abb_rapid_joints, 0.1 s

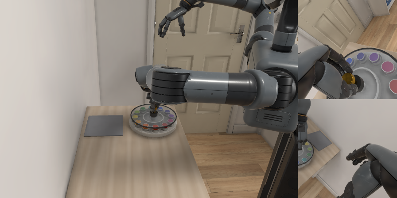R joints 37 119 -16 114 132 -61 -12, 489 -339 369, 1 0 -100, 82 57 1, 96, tips 17 -13 122, 29 106 123, 6 107 125, -18 107 121. L joints 86 49 -89 109 105 -39 -27, 491 -53 95, 4 0 -100, 8 100 1, 23, tips 19 -27 123, 25 -65 124, 6 -66 124, -14 -43 56. Torso joints 615. Base. Camera 234 920 666, 25 -85 -47, -95 -30 4
T_ROB_R: MoveAbsJ [36.6,119.4,-15.8,114.3,131.6,-61.4,-11.7], vmax, fine, tool0;
T_ROB_R: g_MoveTo 96.0;
T_ROB_R: Set_thumb [16.9,-12.7,121.9];
T_ROB_R: Set_index [29.1,106.0,123.5];
T_ROB_R: Set_middle [5.6,107.0,124.6];
T_ROB_R: Set_ring [-18.0,106.8,121.1];
T_ROB_L: MoveAbsJ [86.4,48.9,-88.8,109.3,104.9,-38.7,-26.7], vmax, fine, tool0;
T_ROB_L: g_MoveTo 22.8;
T_ROB_L: Set_thumb [18.8,-26.6,123.5];
T_ROB_L: Set_index [25.2,-65.5,124.2];
T_ROB_L: Set_middle [5.6,-66.3,124.2];
T_ROB_L: Set_ring [-13.5,-42.5,56.3];
Set_torso [615.4];
Set_base [0.0,0.0,0.0];

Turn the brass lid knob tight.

T_ROB_R: MoveAbsJ [36.1,118.2,-15.1,113.7,130.7,-62.2,-11.4], vmax, fine, tool0;
T_ROB_L: MoveAbsJ [79.6,40.8,-77.2,95.1,117.0,-59.9,-59.2], vmax, fine, tool0;
T_ROB_L: g_MoveTo 8.2;
T_ROB_L: Set_thumb [18.9,-49.6,116.2];
T_ROB_L: Set_index [24.2,-57.0,121.9];
T_ROB_L: Set_middle [5.6,-56.4,120.7];
T_ROB_L: Set_ring [-13.4,-42.6,56.2];
Set_torso [614.0];
